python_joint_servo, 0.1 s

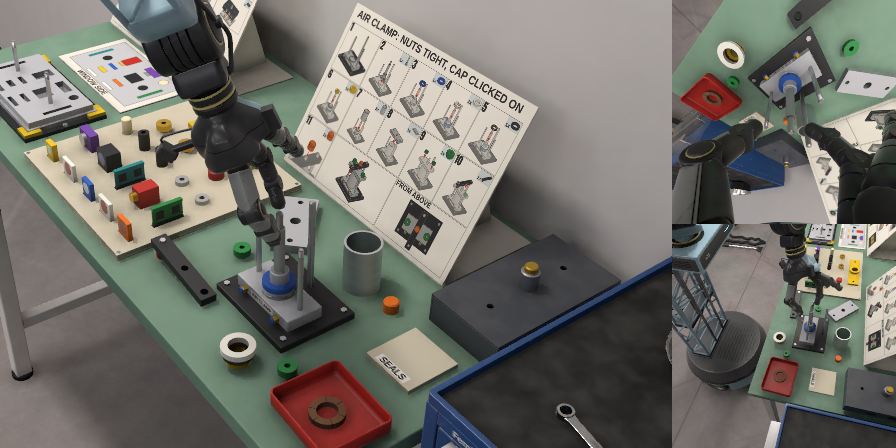R joints 58 30 50 129 -80 32 5, 611 -194 176, 30 -25 -92, 63 78 0, 56, tips 0 -41 176, 30 124 157, 0 38 178, -30 124 157. Torso joints 569. Base. Camera -7 -1116 981, 50 63 -60, 80 -60 4
arm.servo_j([1.005, 0.520, 0.875, 2.260, -1.391, 0.558, 0.079])
arm.gripper.move(0.056)
arm.move_thumb(0.000, -0.041, 0.176)
arm.move_index(0.030, 0.124, 0.157)
arm.move_middle(0.000, 0.038, 0.178)
arm.move_ring(-0.030, 0.124, 0.157)
torso.move(0.569)
base.move(0.000, 0.000, 0.000)

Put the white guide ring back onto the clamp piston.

arm.servo_j([1.135, 0.457, 0.934, 2.287, -1.262, 0.458, -0.244])
arm.gripper.move(0.057)
arm.move_middle(0.000, 0.039, 0.178)
